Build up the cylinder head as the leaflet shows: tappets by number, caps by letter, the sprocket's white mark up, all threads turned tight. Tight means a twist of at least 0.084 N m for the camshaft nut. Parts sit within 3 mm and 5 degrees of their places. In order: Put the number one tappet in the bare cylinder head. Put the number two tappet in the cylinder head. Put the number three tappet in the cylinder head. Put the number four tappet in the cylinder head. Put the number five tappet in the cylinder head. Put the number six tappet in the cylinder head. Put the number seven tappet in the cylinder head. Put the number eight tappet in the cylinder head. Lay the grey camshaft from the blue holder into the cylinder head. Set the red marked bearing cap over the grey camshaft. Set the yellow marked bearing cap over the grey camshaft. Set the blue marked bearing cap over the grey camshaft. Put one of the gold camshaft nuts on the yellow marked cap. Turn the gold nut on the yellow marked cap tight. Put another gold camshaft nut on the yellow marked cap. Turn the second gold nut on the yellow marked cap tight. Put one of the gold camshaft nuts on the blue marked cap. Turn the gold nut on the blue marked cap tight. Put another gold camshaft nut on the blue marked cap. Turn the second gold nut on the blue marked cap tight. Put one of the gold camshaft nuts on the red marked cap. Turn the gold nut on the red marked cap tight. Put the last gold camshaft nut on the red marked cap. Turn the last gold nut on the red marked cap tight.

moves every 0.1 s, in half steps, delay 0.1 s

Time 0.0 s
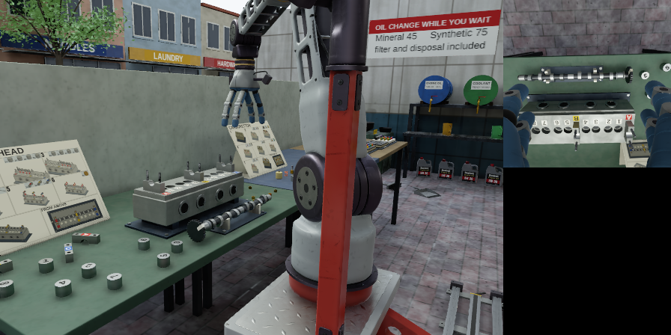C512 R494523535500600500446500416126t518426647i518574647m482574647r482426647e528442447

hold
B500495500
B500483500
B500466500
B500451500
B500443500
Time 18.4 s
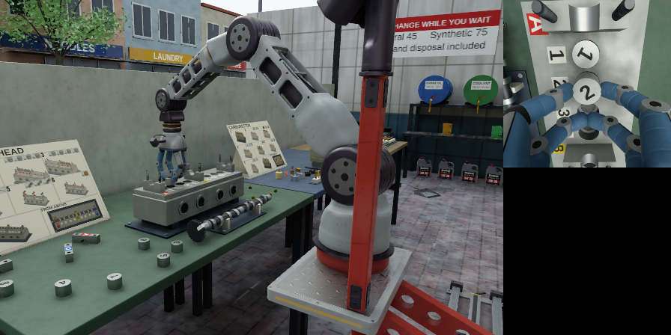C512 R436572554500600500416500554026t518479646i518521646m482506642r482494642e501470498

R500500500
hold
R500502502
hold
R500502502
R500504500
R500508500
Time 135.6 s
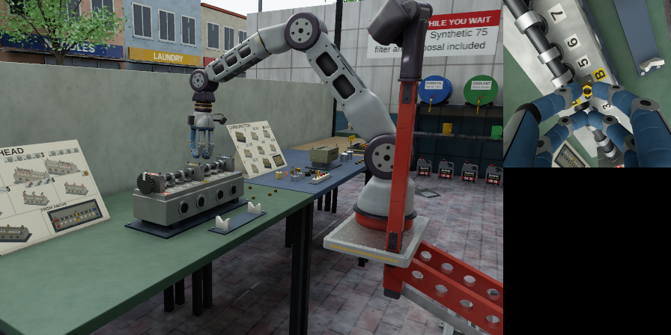C512 R454556572495600496565500424008t518489647i518513647m482506644r482494644e538460538

R485510490500466502500
hold
R500500500500496500500t500510496i500486494m500494497r500506497
R500500502t500511495i500484492m500492496r500508496
Rt500512495i500483492m500491496r500509496
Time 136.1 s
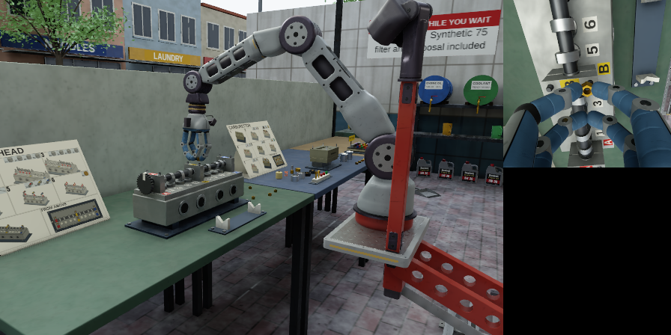C512 R452558570496600494579500439008t518488647i518512647m482506644r482494644e536462538

Ri500483492
R502504496t500513494i500482492m500490495r500510495
R503508494498500498500
hold
hold
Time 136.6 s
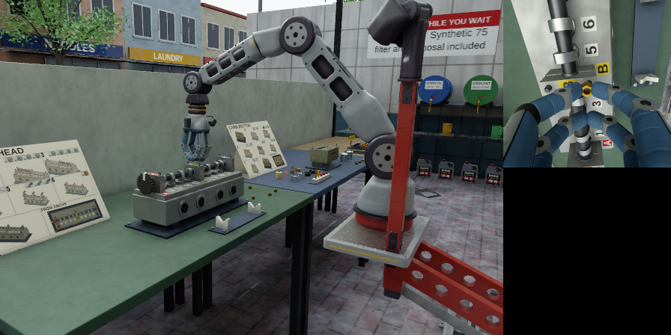C512 R452559569496600493579499439008t518489646i518512646m482506644r482494644e536462538

hold
hold
R500502498
R500506498502500502500
R500508498
R500506498
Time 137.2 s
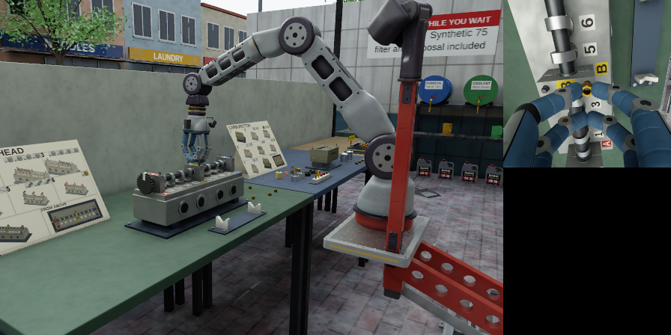C512 R452560569496600494579500439008t518489646i518512646m482506644r482494644e536462537

R500506500
R500508500500508500500
R497506506500546500500
R491504511502590500500
R492502515502616500500
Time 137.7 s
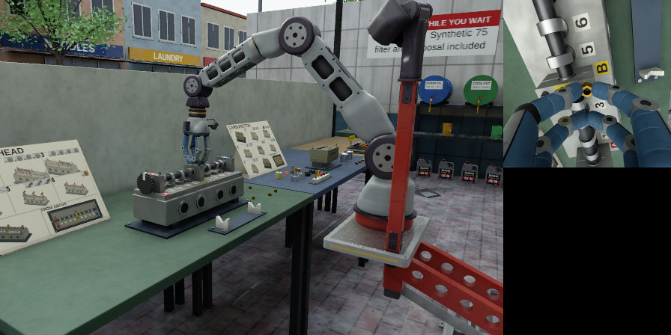C512 R451561570494600496558500418007t518489646i518512646m482506644r482494644e536462538

R494502515500620500500
R498502516500622500500t500513494i500480491m500489495r500511495
R500502516500622500500
R504502516502622500500
R508502515502622500500
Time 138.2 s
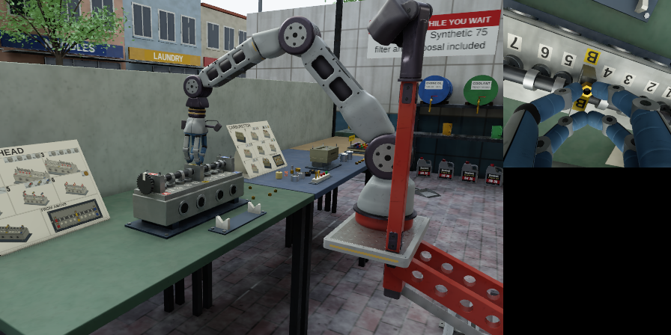C512 R451561574494600503458500409007t518489646i518512646m482506644r482494644e536462537

R509502513502622500500
R511502511500622502500
R515502506500622502500
R515502504500622500500
R516502500502622498500t500514494
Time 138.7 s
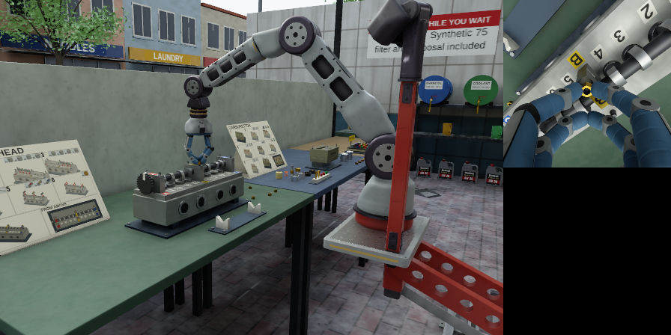C512 R454561576499600507400500491007t518488646i518512646m482506644r482494644e536462537

R516502496502622500500
R513502493502620500500
R513502491500622500500
R511502489500622500500
R509502487500622500500
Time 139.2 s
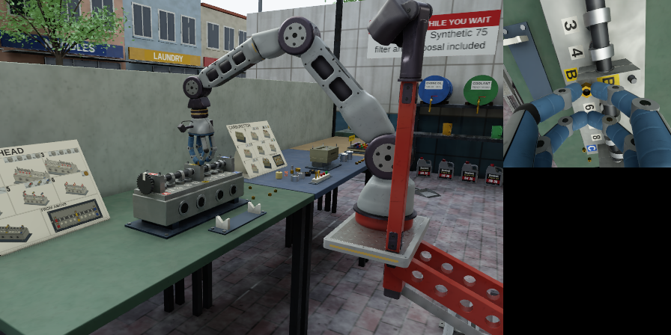C512 R458561574506600504442500582007t518488646i518511646m482506644r482494644e535462537

R504502485500622500500
R500502484500622500500
R498502484502622500500i500482492
R494502485500622500500
R490502485500622500500
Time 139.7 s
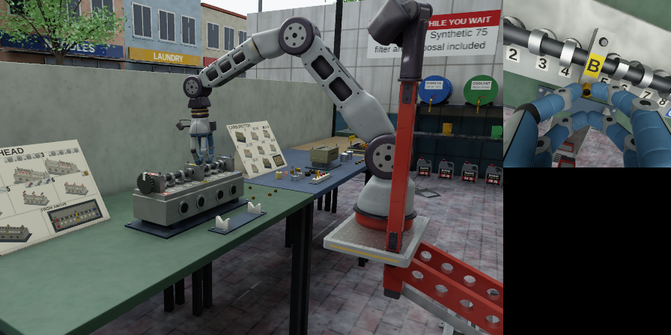C512 R459561570506600497542500591007t518488646i518512646m482506644r482494644e535462537

R489502487500622500500
R485502490500620498500
R483502494500620500500
R484502498500622500500
R484502500500614500500t501512495i499481492m500490495r500510495
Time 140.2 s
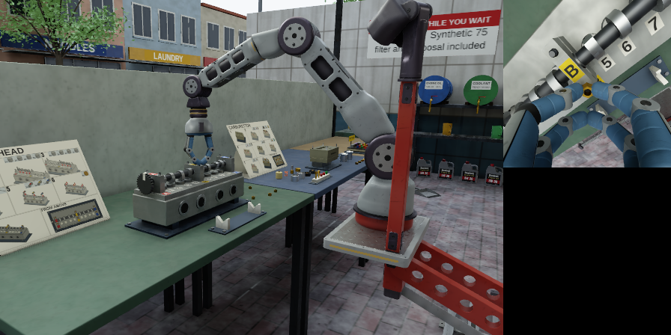C512 R455561568501600493600500510007t518489646i518512646m482506644r482494644e535462538

R488502501500576500500
Ri499482492
Ri499482492m500491496r500509496
R500502500t500511495i499482492
Ri499482492
R504502500500474500500t500506498i500491497m500495498r500505498
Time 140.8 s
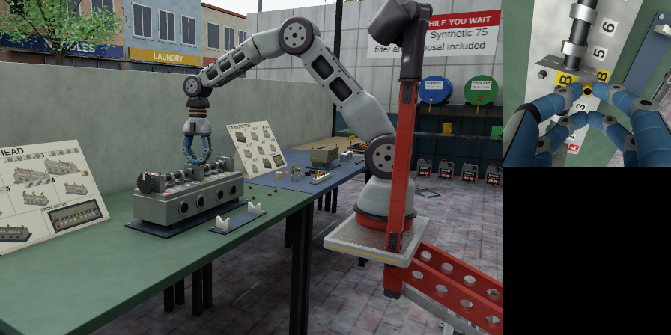C512 R454561568498600493597500476008t519489646i518513647m482506644r482494644e535462538

R510502499500430500500t500501500i500500501m500499500r500501500
R516502500500394500500t500499500i500501500m500501500r500499500
R516502502500380500500
R517500506500378500500t500499499i500500499m500501499r500499499
R515500508500380500500i500500499
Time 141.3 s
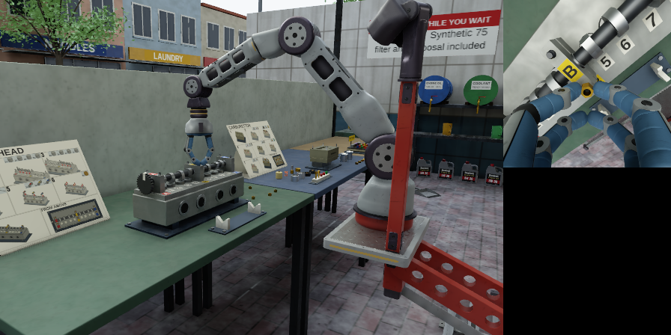C512 R457561568503600494589500545012t519487647i518515647m482507644r482493644e535462537

R511500513498380500500t500496499i500504499m500504500r500496500
R508500515498380498500i500504500
R506500517500380500500t500497500i500503500m500504501r500496501
R502500516500380500500m500505501r500495501
R498500516500380500500m500505502r500495502
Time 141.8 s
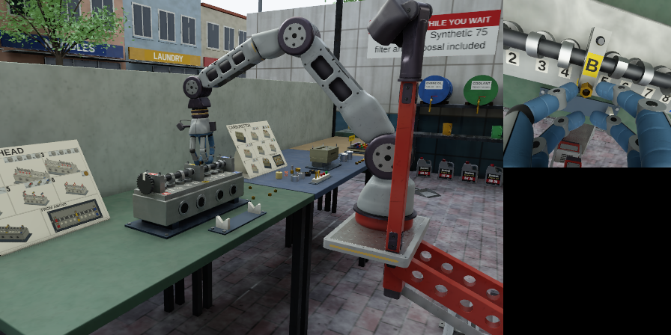C512 R459562572507600500507500600019t519483646i518518647m482511644r482489644e535462537

R494500515500380500500m500505502r500495502
R492498515500380500500i500499500
R489500513498380500500
R487500511498380500500
R487500507500380500500m500501500
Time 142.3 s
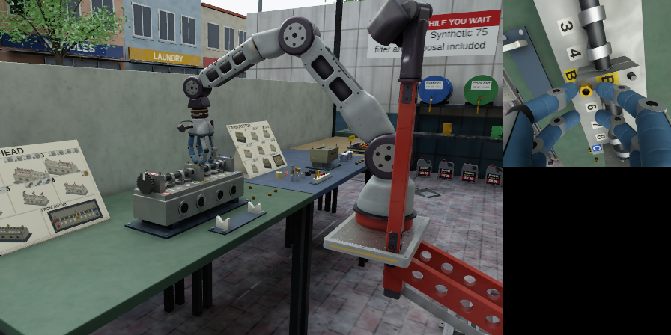C512 R457561576504600505418500557019t519483646i518517647m482517646r482483646e535462538

R484500504500378500500r500499500
R482500500500378500500
R483500496500380500500
R483500494500380500500
R487500489498380500500
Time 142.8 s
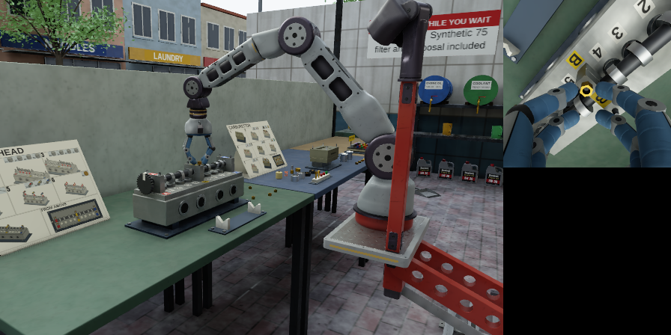C512 R453561576497600507409500458019t519483646i518517647m482517646r482483646e535462537

R489500489498380500500
R492500485500380500500
R494500485500380500500
R496500482498380500500
R500500484498380500500
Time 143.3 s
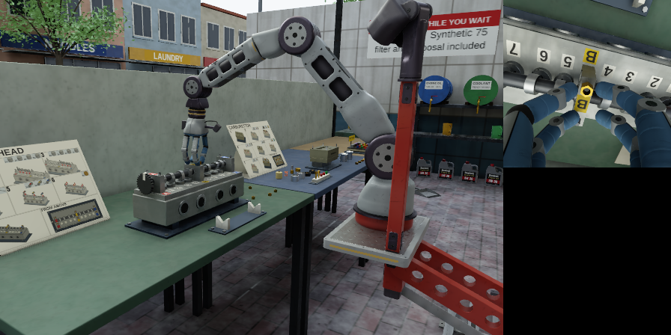C512 R451561572493600501490500400019t519483646i518517647m482517646r482483646e535462537

R503500488500404500500t500502500i500497500m500497500r500503500
R503498494500448500500t500504500i500495500m500496500r500504500
R500500498500484500500m500496500r500504500
R500500500t500504500i500495500m500496500r500504500
Rt500504500i500499500m500496500r500504500
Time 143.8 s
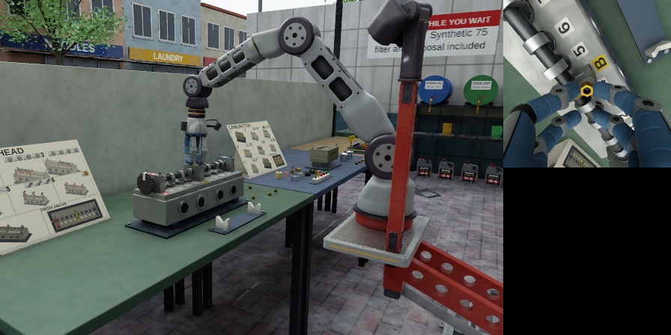C512 R451561570494600497543500410012t519486646i518514647m482514646r482486646e535462537

Rt500501499i500496498m500497499r500502499
Rt500504498i500491496m500494497r500506497
Rt500505497i500489495m500493496r500507496
R498500504500524500500t500506498i500489496m500493497r500507497
R497500510500568500500m500496499r500504499
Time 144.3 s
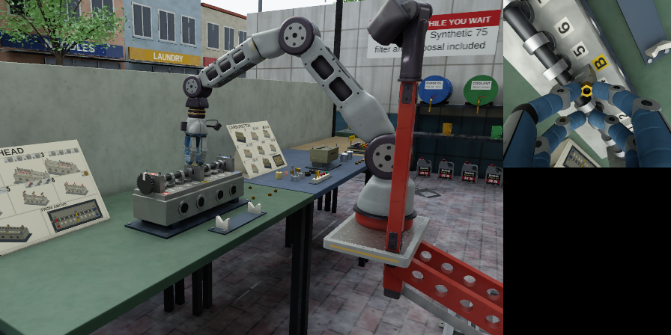C512 R451561570494600497542500409009t519487646i518512646m482507644r482493644e535462537

R498500514500604500500
R500500518502618500500
R504500518502620500500
R508500515500620500500
R509500513500620500500
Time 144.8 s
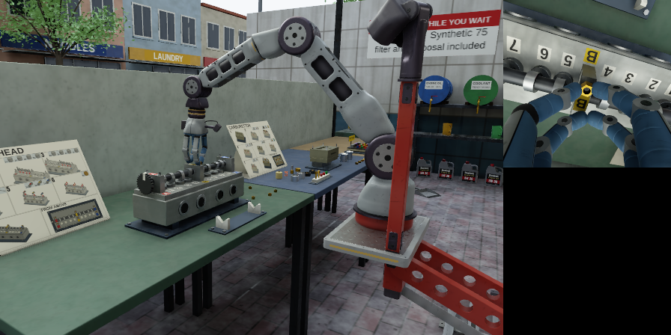C512 R451561574494600503455500411009t519488646i518512646m482506644r482493644e535462537

R513500511500620500500
R515500508502622500500
R517500506502622500500
R516500502500620500500
R518500498500620500500
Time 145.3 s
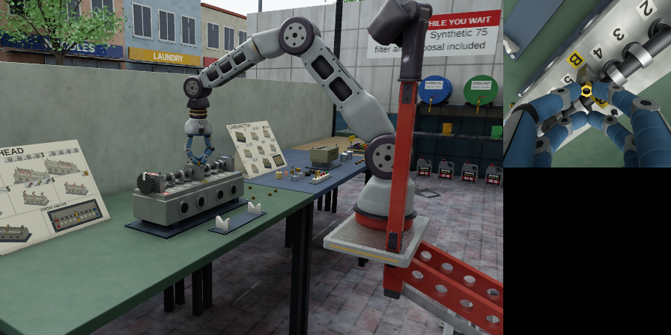C512 R455561576500600507400500494009t519487646i518512646m482506644r482493644e535462537

R515500494500620500500
R515500490500620500500
R513500489500620500500
R511500487500622500500
R506500483500622498500
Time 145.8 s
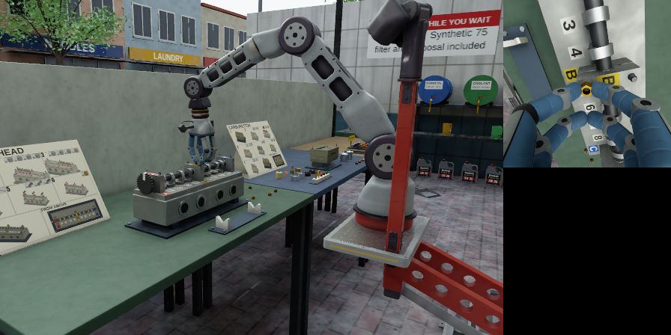C512 R459561575506600504444500583009t519487646i518512646m482506644r482493644e536462538

R502500484500620500500
R498500482502620500500
R496500482502620500500
R492500485500620500500
R491500487500620500500
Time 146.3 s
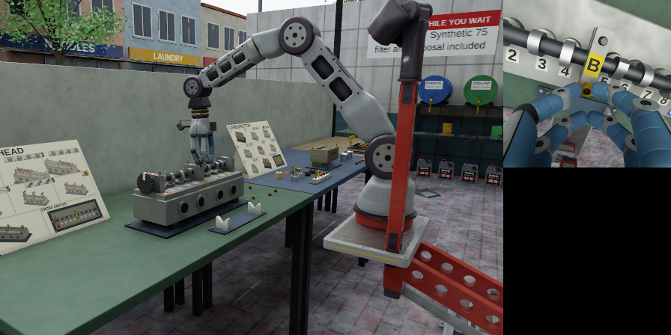C512 R459562570507600497543500590009t518488646i518512646m482506644r482493644e535462537

R487500489500620500500
R485500492500620500500
R483500494500620500500
R482500498502620500500
R484500500502596500500
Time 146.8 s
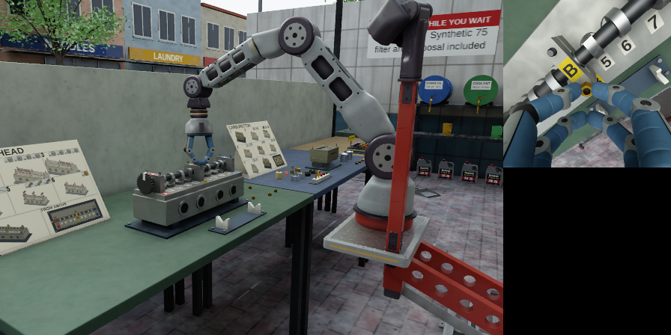C512 R455562568501600493600500509009t518488646i518512646m482506644r482493644e535462537

R492500501500552500500
hold
hold
hold
R506500499500454500500t500503498i500495498m500498499r500502499
